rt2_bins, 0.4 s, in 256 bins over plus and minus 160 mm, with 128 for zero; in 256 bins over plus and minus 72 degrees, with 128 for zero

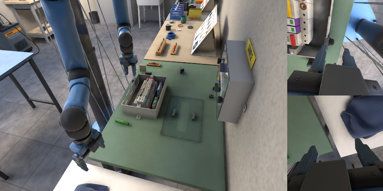R 369 -527 129, -1 0 -100, 0 -100 0, 94. L 215 31 115, -1 0 -100, -99 -17 1, 41. Base. Camera 746 -722 738, -38 64 -67, 89 45 -8

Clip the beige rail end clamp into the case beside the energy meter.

0 127 128 128 128 128 128 0 127 128 128 128 128 128 144 71 117 128
